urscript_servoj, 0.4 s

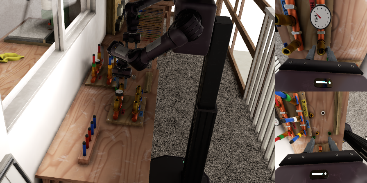R joints 78 73 -96 116 -76 -11 41, 380 -319 256, 0 0 -100, -100 -1 0, 46. L joints 47 -5 -73 57 -78 -46 45, 405 -91 117, 0 0 -100, 100 -10 0, 37. Torso joints 933. Base. Camera 188 1592 1097, 6 -86 -51, -99 -10 6
servoj([1.3671, 1.2737, -1.6747, 2.0165, -1.3230, -0.1839, 0.7178]) # right
rq_move(148) # right
servoj([0.8126, -0.0952, -1.2784, 0.9924, -1.3566, -0.8092, 0.7792]) # left
rq_move(168) # left
set_torso([0.933])
set_base([0.000, 0.000, 0.0000])

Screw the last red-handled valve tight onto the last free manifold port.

servoj([0.8132, -0.0961, -1.2780, 0.9914, -1.3554, -0.8111, 0.7879]) # left
rq_move(254) # left
